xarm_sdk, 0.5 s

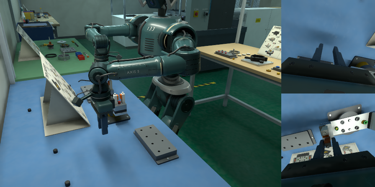R 395 86 138, 0 0 -100, -1 100 0, 23. L 497 425 109, 0 1 -100, 2 -100 -1, 32. Base. Camera 660 1094 556, -38 -82 -42, -91 42 1
right.set_servo_cartesian([394.6, 85.7, 138.1, 179.8, 0.1, -179.5])
right.set_gripper_position(180)
left.set_servo_cartesian([497.2, 425.5, 108.6, -179.7, -0.1, 1.3])
left.set_gripper_position(249)
base.move(0.0, 0.0, 0.0)

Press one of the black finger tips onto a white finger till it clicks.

right.set_servo_cartesian([397.7, 77.7, 180.3, 179.8, 0.1, -179.5])
right.set_gripper_position(250)
left.set_servo_cartesian([497.4, 425.5, 108.5, -179.7, -0.1, 1.3])
base.move(-0.1, 0.1, 0.0)
